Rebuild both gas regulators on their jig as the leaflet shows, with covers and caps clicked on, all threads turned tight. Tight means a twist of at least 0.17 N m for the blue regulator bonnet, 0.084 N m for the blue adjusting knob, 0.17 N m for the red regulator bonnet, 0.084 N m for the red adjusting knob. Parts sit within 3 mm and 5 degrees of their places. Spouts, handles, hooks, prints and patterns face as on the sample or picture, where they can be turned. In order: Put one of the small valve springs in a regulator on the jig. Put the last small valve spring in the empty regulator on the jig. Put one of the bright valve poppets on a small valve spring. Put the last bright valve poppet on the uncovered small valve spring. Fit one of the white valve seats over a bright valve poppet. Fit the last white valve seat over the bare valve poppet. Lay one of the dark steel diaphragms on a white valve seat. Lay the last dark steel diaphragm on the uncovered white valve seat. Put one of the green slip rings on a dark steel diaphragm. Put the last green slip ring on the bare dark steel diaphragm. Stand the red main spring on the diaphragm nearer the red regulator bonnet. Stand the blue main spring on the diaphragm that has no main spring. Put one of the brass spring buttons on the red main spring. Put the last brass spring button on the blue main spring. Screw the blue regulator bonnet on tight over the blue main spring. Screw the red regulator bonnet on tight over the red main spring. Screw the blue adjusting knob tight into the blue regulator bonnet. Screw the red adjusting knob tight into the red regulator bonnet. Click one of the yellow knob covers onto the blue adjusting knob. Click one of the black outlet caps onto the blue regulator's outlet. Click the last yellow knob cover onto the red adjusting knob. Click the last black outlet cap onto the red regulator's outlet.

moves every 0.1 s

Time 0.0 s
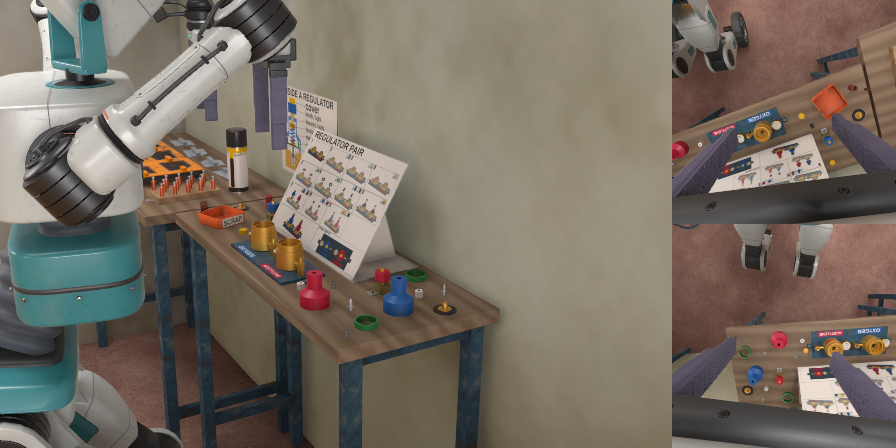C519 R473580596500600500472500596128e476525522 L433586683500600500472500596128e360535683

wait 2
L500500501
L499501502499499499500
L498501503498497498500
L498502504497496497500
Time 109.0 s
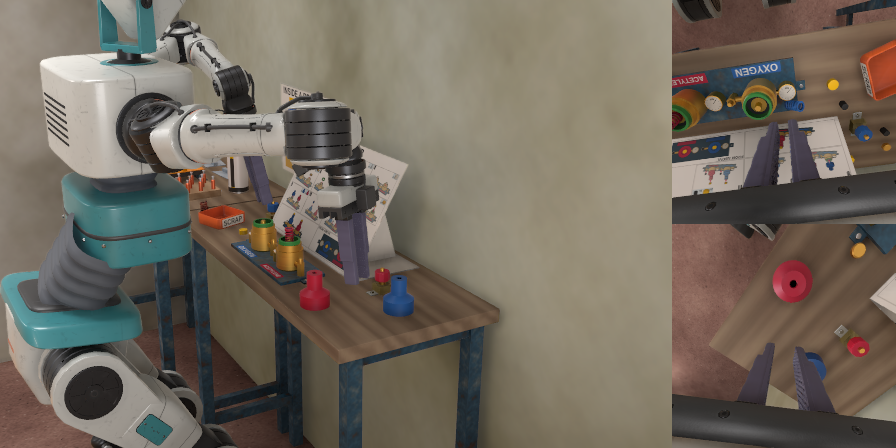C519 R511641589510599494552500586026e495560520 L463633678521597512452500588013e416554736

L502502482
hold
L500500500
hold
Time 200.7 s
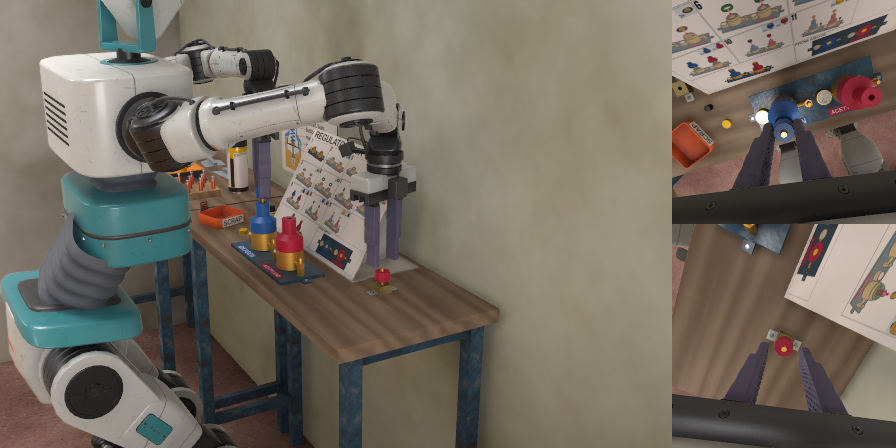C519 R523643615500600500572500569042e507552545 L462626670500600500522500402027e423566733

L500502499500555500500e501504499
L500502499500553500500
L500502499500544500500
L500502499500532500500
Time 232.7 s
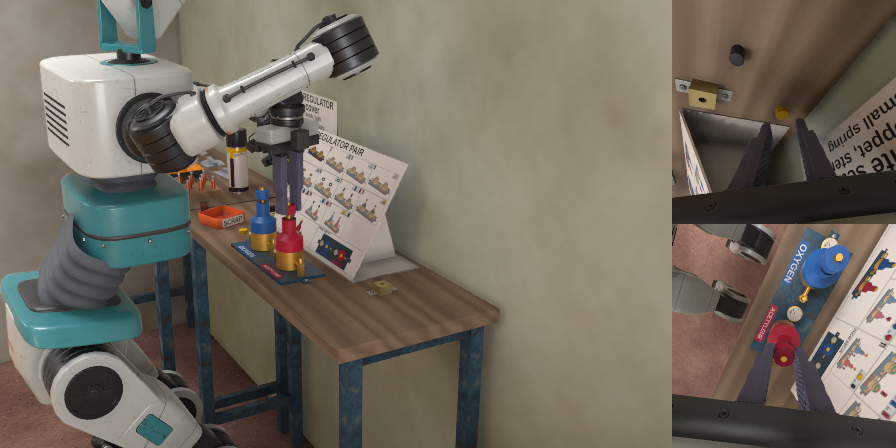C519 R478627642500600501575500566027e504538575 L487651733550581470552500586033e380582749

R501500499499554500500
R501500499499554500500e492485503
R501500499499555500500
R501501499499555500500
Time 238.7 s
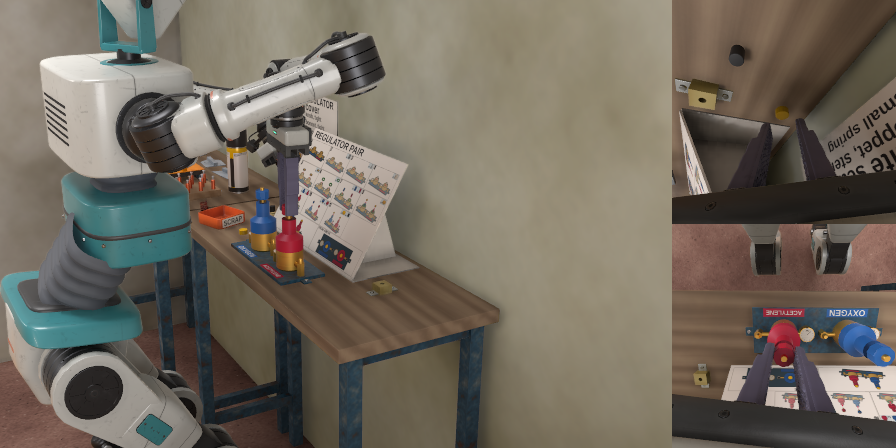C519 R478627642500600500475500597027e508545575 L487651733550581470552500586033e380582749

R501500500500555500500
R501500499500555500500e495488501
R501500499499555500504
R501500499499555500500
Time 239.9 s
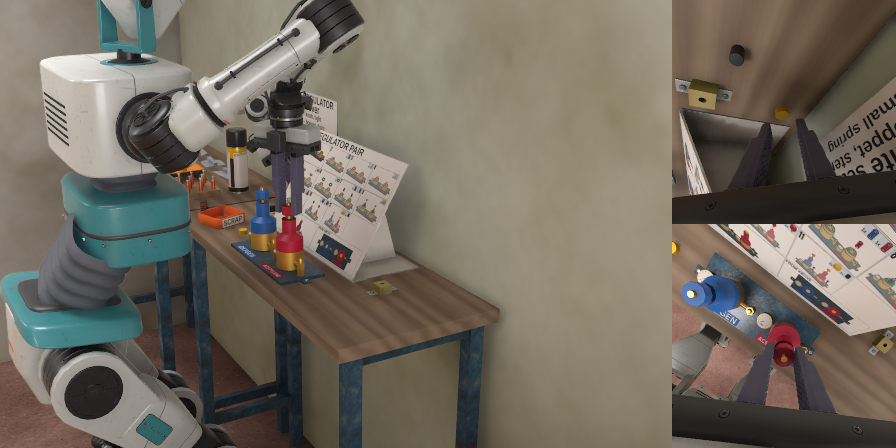C519 R478627642500600500578500437027e499529577 L487651733550581470552500586033e380582749

R501500499500555500500e487483504
R501500499500555500500
R501500499500554500500
R501500499500554500500e483482506
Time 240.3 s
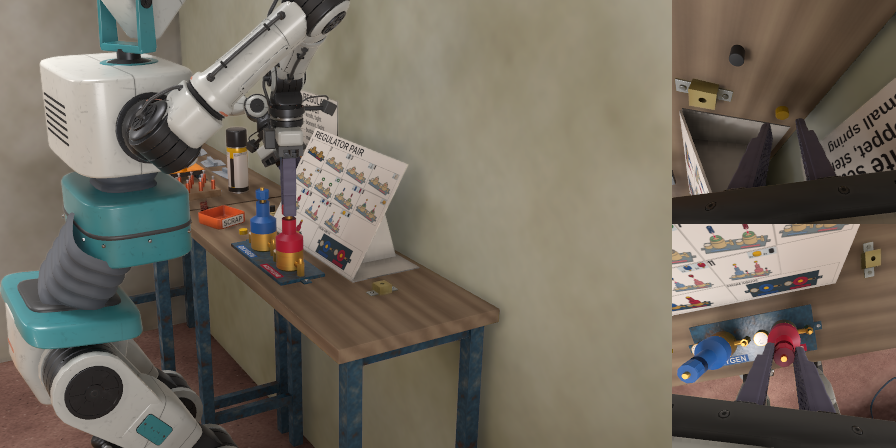C519 R478627642500600500506500400027e494522579 L487651733550581470552500586033e380582749

R501500499500555500500
R501500499500555500500
R501500499500555500500
R501500499500553499500
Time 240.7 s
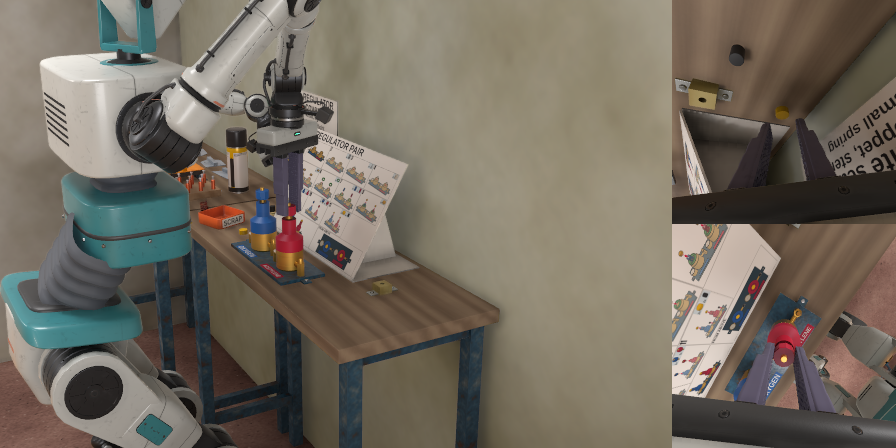C519 R478627642499600500430500428027e485515582 L487651733550581470552500586033e380582749

R501500499499543499500
R501500500499531500500
R501500499500517499500
hold
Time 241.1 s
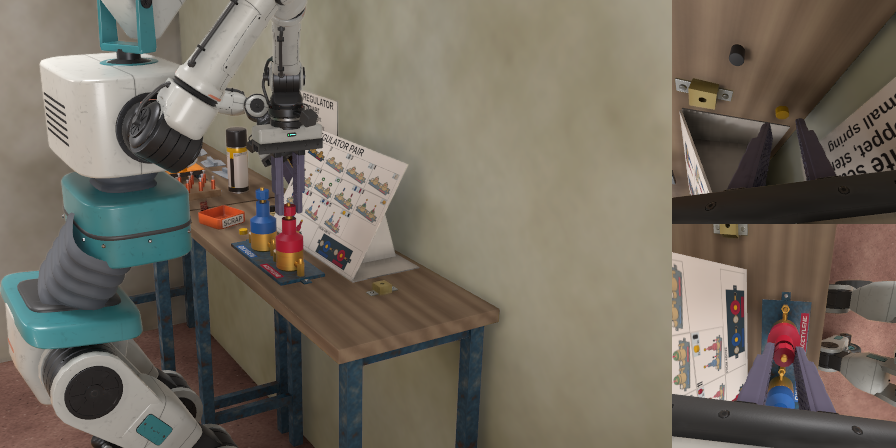C519 R478627642500600500408500460027e479510585 L487651733550581470552500586033e380582749

hold
hold
R501500500499501500511
R501500500499502500500
R501500499500502499500
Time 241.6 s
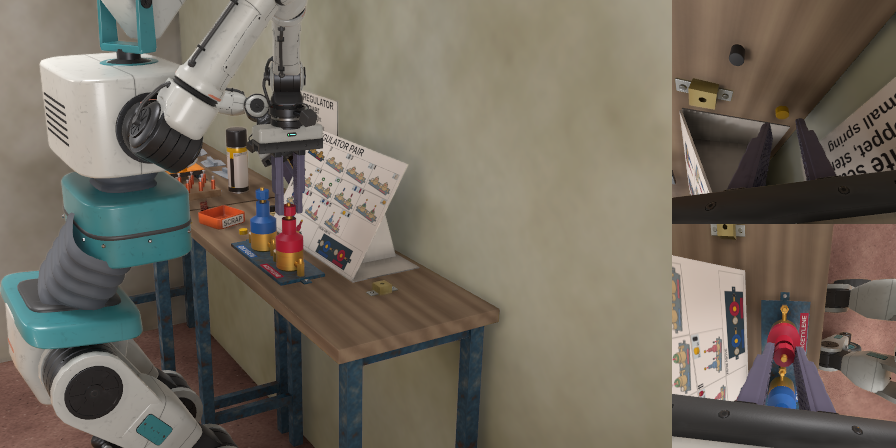C519 R478627642500600500407500462031e479510586 L487651733550581470552500586033e380582749

R501500500500497499500
R500500500500477500500
R500500500500456500500
R500500500500447500500
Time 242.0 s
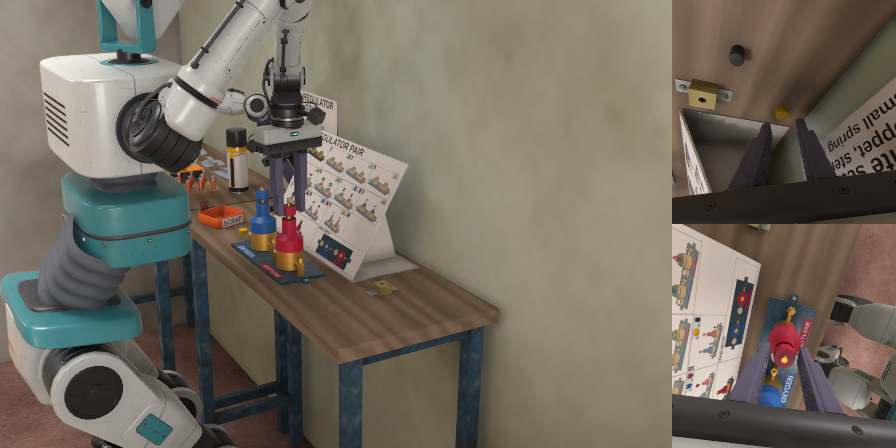C519 R478627642500600500425500434038e483513584 L487651733550581470552500586033e380582749

R500500500500446500500
R500500500500446500500
R500501500500446500500
R500501500500446500500
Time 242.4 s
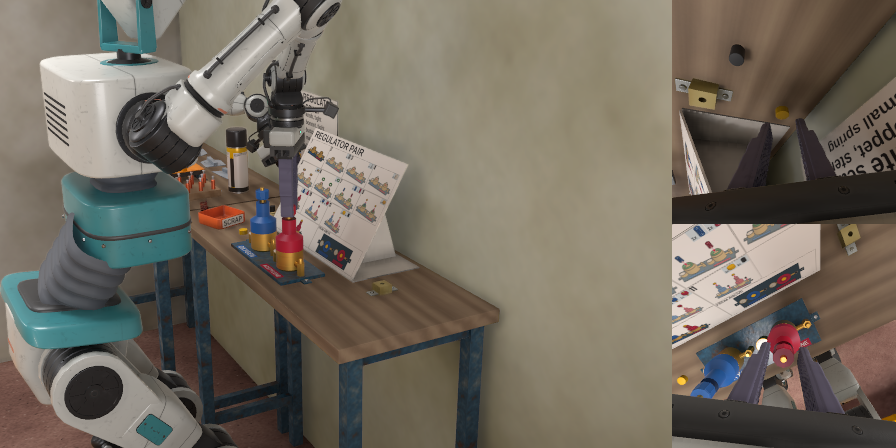C519 R478627642500600500498500400038e492521580 L487651733550581470552500586033e380582749

R500500500500446500500
R500500500500446500500e512514495
R500500500500446500500
R500500500500445500500
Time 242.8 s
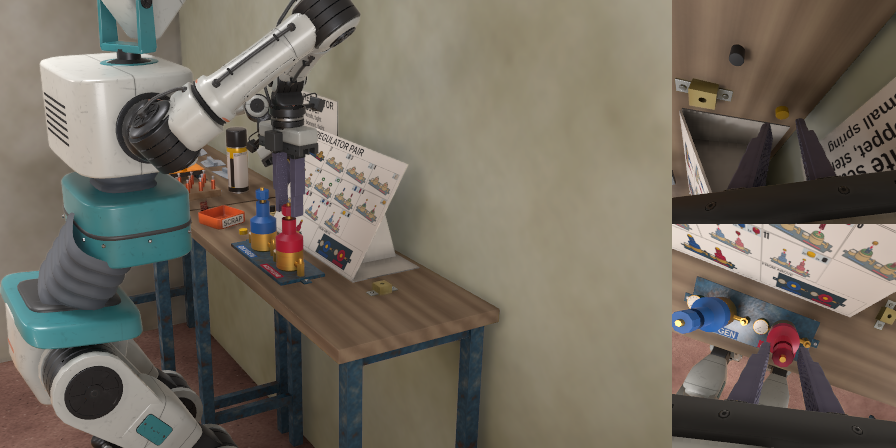C519 R478627642500600500573500431038e498528577 L487651733550581470552500586033e380582749

R500500500500445500500
R500500500500446500500e508513497
R500500500500446500500
R500500500500446500500
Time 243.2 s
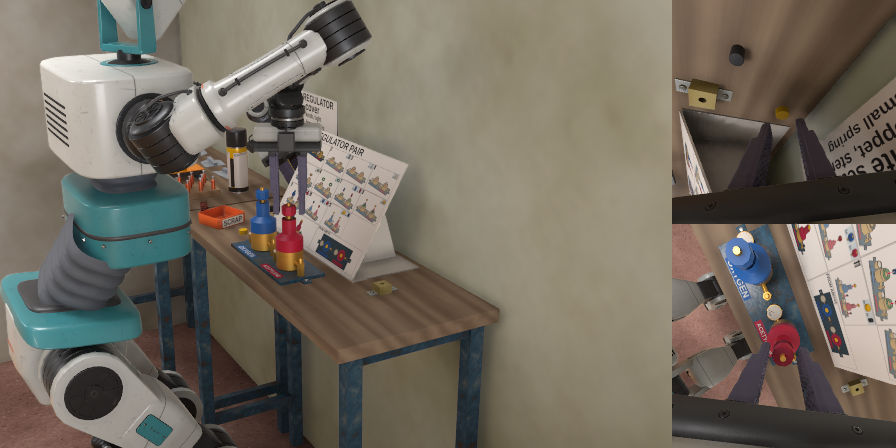C519 R478627642500600500600500508038e503534576 L487651733550581470552500586033e380582749

R500500500500446500500e507512498
R500500500500446500500
R499500500500445500500
R500501500500445500500e505511499
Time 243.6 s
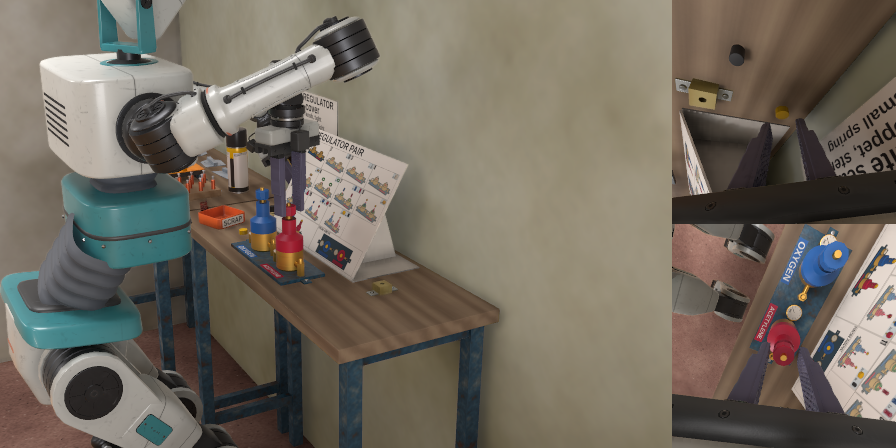C519 R478627642500600500561500579038e506540575 L487651733550581470552500586033e380582749

R500500500500446500500
R500500500500446500500
R500500499499447500484e504509500
R500500500500457500500
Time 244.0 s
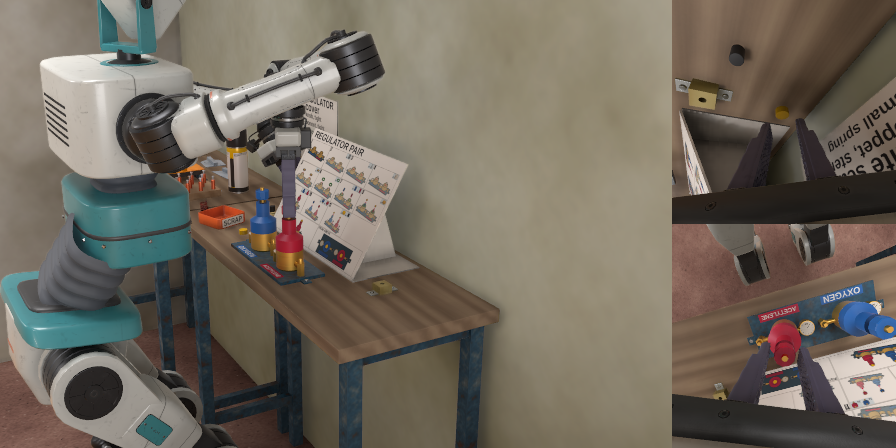C519 R478627642500600500493500600038e508545575 L487651733550581470552500586033e380582749

R500500501500470500500
R500500500500483500500
R500500499500497500500
R500500499500520500500
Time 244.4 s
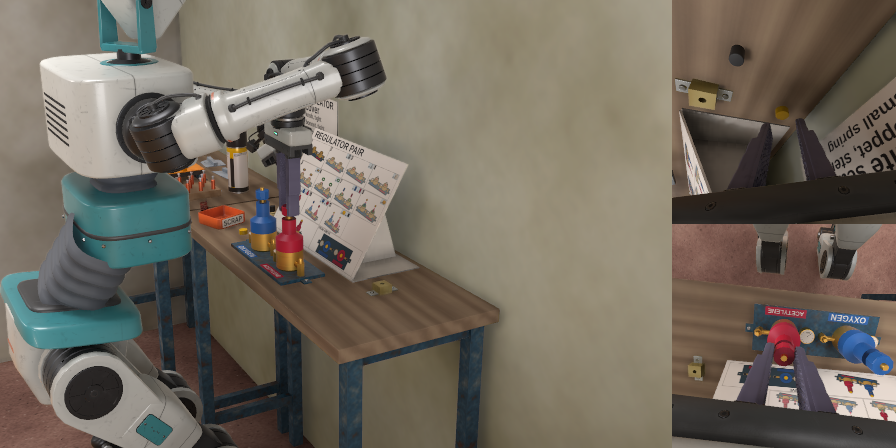C519 R478627642500600501457499590027e508547574 L487651733550581470552500586033e380582749

R500500499499540500493e497490500
R500500499499549500500
R500500499500550500500
R500500499500550500500e495489501
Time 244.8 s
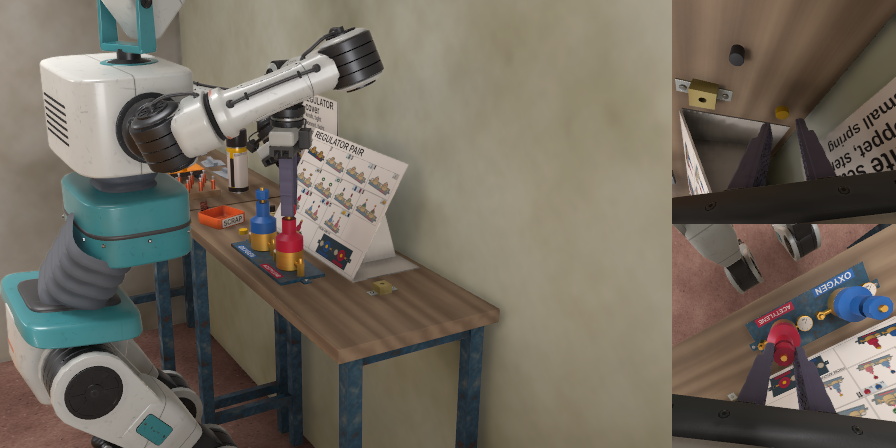C519 R478627642500600501522499597027e507543575 L487651733550581470552500586033e380582749

R500500500499550500500
R500500500500549500500
R500500500500549500500e494488502
R501500500500549500500
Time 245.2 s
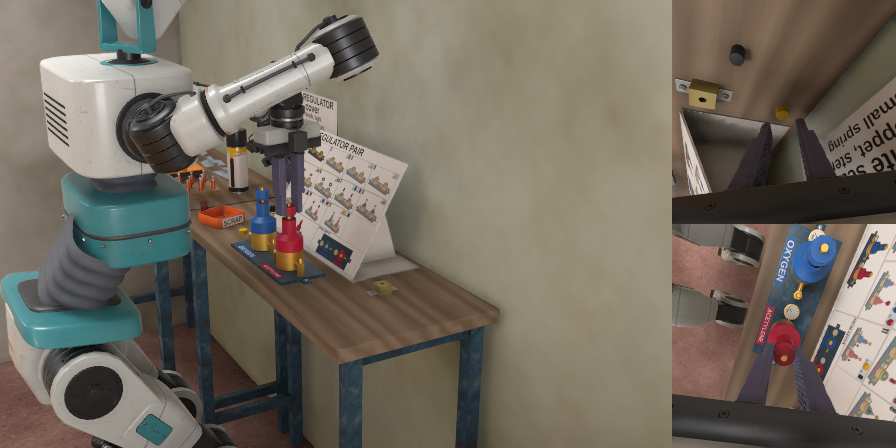C519 R478627642500600500583500555027e505538575 L487651733550581470552500586033e380582749

R501500500500549500500
R501500500500550500500e493488503
R501500500500550500500 L500501500
R501500500500549500500 L499508500
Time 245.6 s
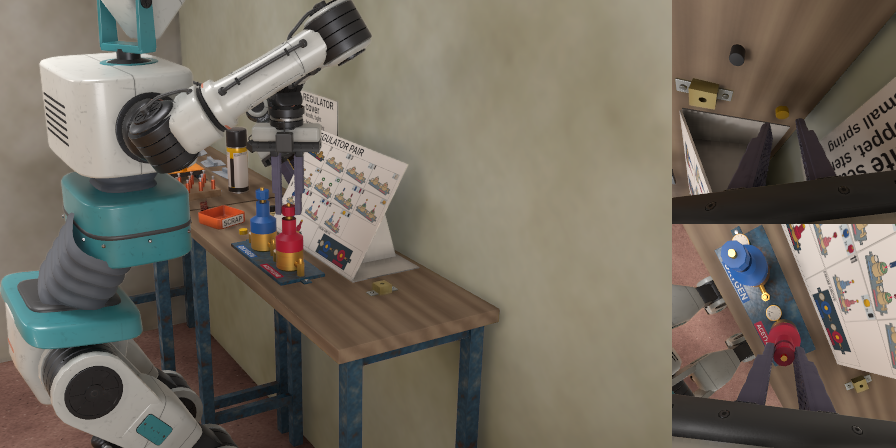C519 R478627642500600500599500483027e502533576 L487651733550581470552500586033e380582749

R501500500500549500500e490486503 L499515501
R501500500500550500500 L500513501
R502500500500550500500 L500506500500500500476
R502500500500549500500e489485504 L500502499
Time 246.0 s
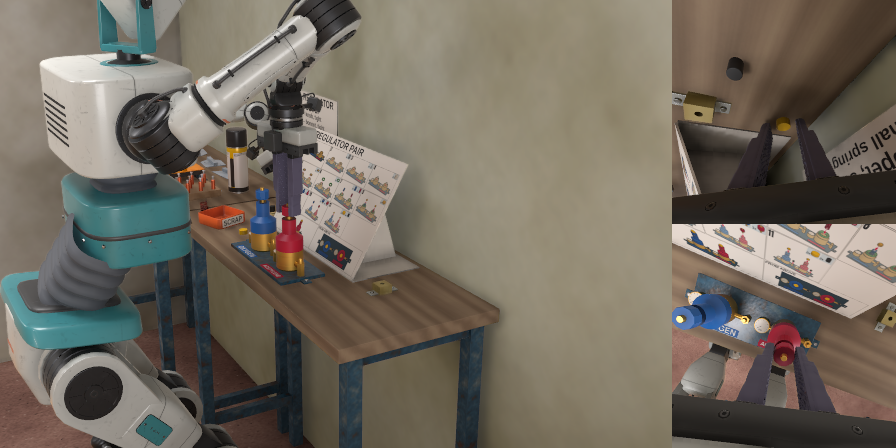C519 R478627642500600500561500421028e498527578 L487655733550581470552500586033e380584749

R501500499500551500500
R502500500500552499500
R503500500500550499500
R501500499499541500500
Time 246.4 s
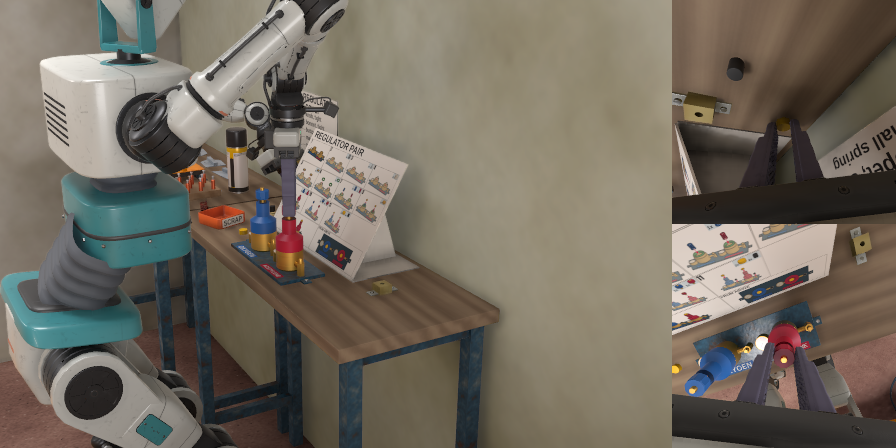C519 R478627642500600501491501400028e492521579 L487656733550581470552500586018e380584749

R500501500499530500500
R501501500500517500500
R501501499500507500500
hold
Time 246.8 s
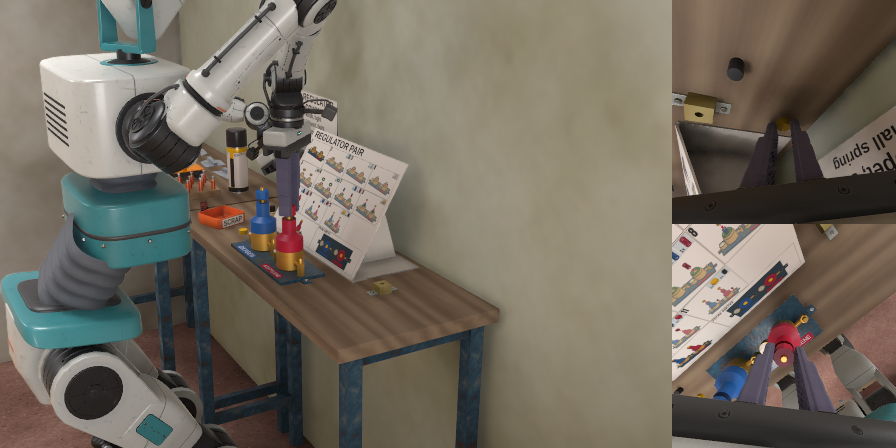C519 R478627642500600500466500406027e490518580 L487656733550581470552500586018e380584749

hold
R501501500500501500511
hold
hold
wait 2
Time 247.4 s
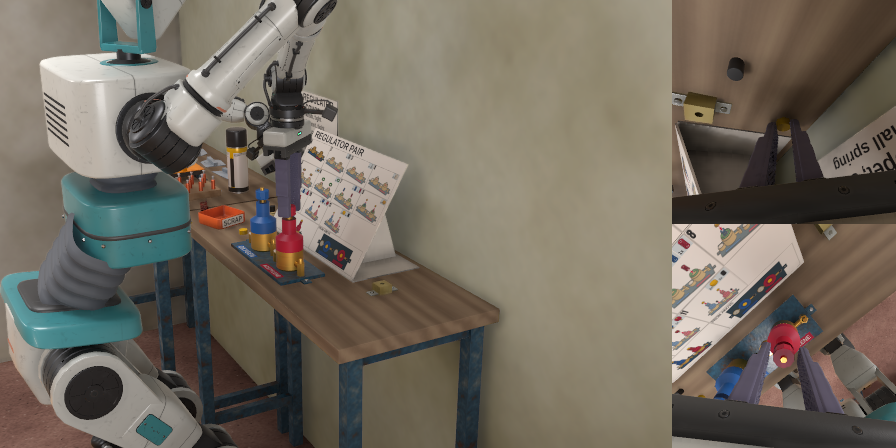C519 R478627642500600500465500406037e490518580 L487656733550581470552500586018e380584749

R500500500
R500494500 L499494500
R500484500 L497482499500501500500
R502479495 L492468497500502500500
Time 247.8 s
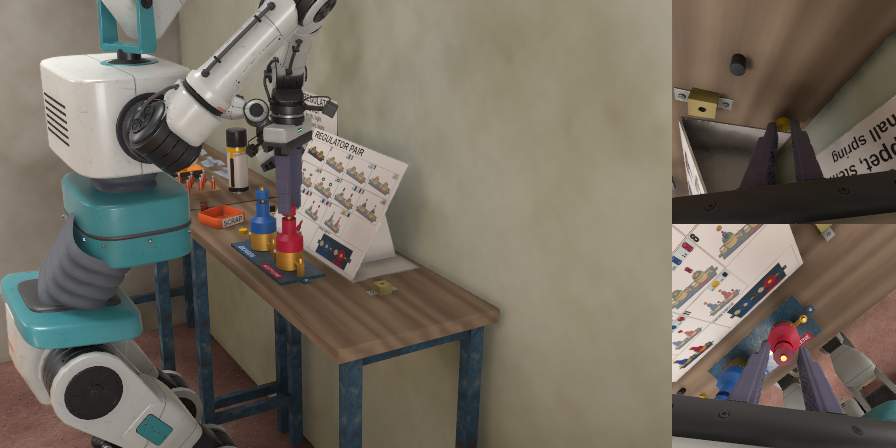C519 R478626642500600500464500407038e489518579 L487654733550581470552500586018e379583749

R507482487 L485458495500503500500
R513488476500500500510 L479453493500504500500
R519494464 L477452490499505500500e480481501
R523499456e514519447 L477455482499505501500
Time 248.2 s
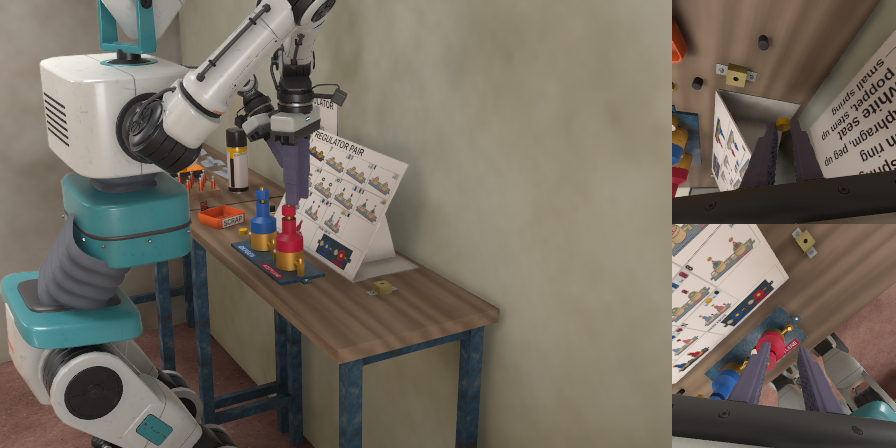C519 R484619632500600501464501407038e490517565 L478632730549581467556499583018e370576750

R525500454e520534441 L478460472499505501500
R525501454e517542440 L481469462499506500500
R525501454e509547442 L484477454499506500500
R525501453e500545447 L487484449500505500500
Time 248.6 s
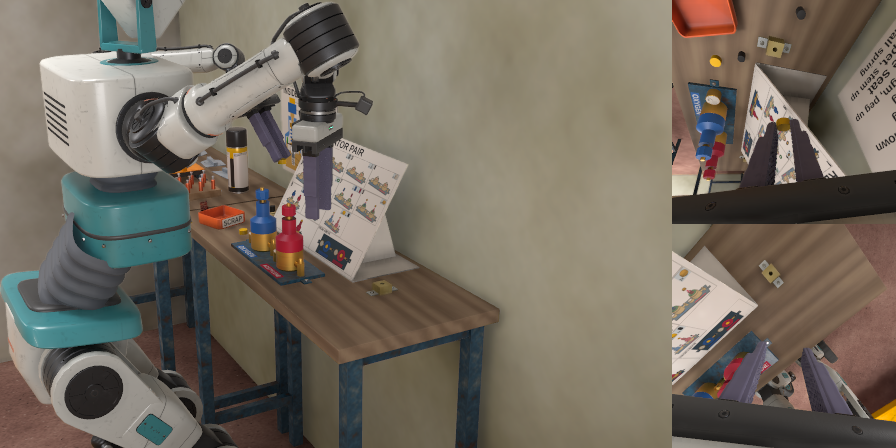C519 R493619614499600501464501407048e496535537 L470619717546581464562500578018e364571749

R526502454e493543452 L490490446500505501500
R522502460e490534463 L492494445499506500500
R517503470 L493497445499506500500
R510503482 L493498446499505500500
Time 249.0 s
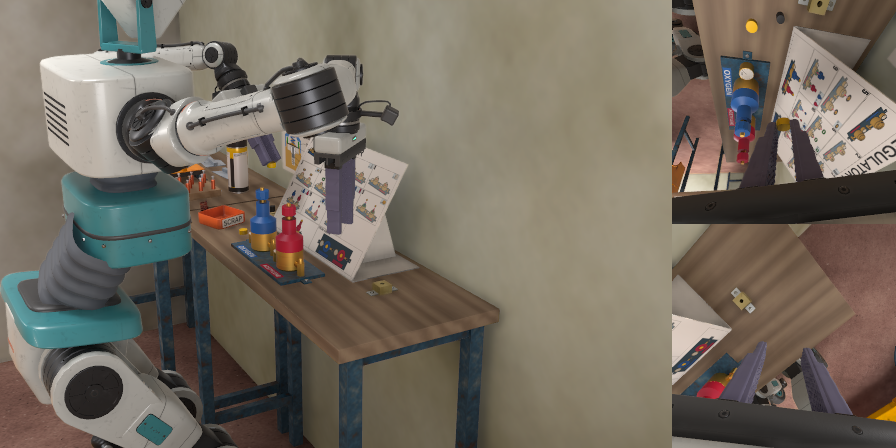C519 R504620595499600501464501407048e492550519 L465615690543581460569500573018e369569750

L493500446499504500500
R501500499 L495504455499503500500
L497511470500502500500
L498512484
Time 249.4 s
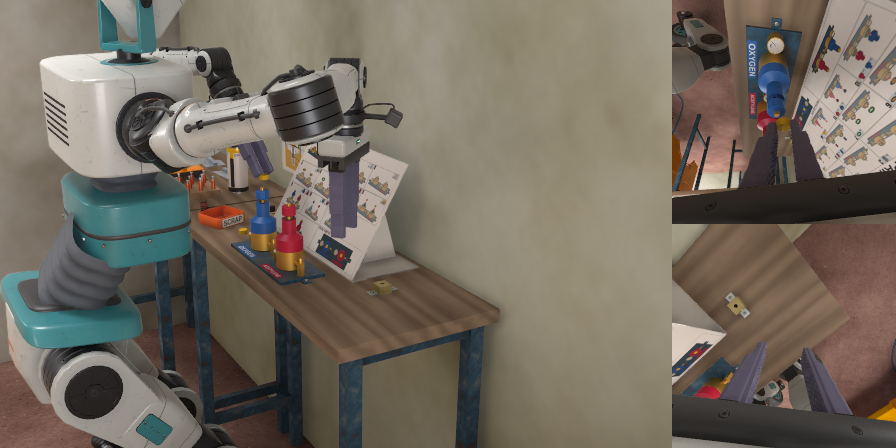C519 R505620593500600501464500407048e492551518 L463617671541581458572500570018e380569750

L499506494499501500500
R500500500 L499501499
L500500500500500500500
hold
